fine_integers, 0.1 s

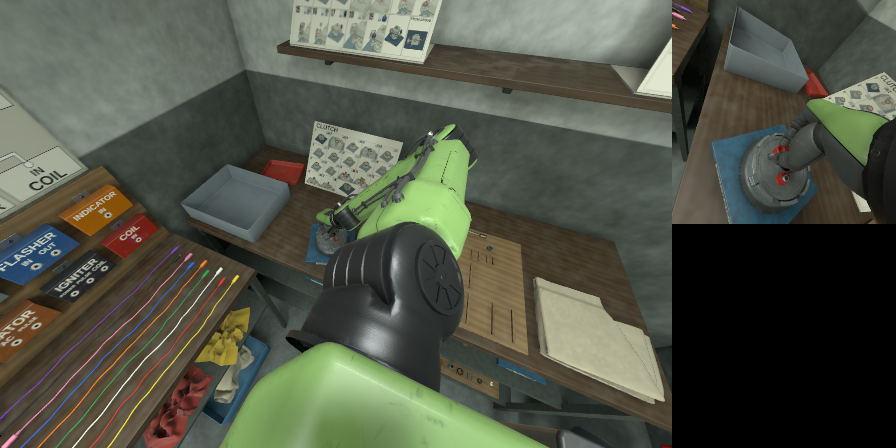R 312 -499 113, 0 0 -100, 86 -50 1, 4, tips 16 34 125, 16 61 126, 7 44 66, -10 41 59. Base. Head -66 52. Camera 80 -69 794, 25 -56 -79, -91 -41 0
31167,-49861,11326,27198,15636,44,354,1571,3427,12492,1583,6144,12571,656,4418,6584,-970,4132,5932,0,0,0,-11527,9089

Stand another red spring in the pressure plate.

31225,-49854,11259,27213,15623,31,0,1686,4231,12284,1683,5376,12363,649,4415,6570,-968,4134,5924,13,0,-2,-11523,9089
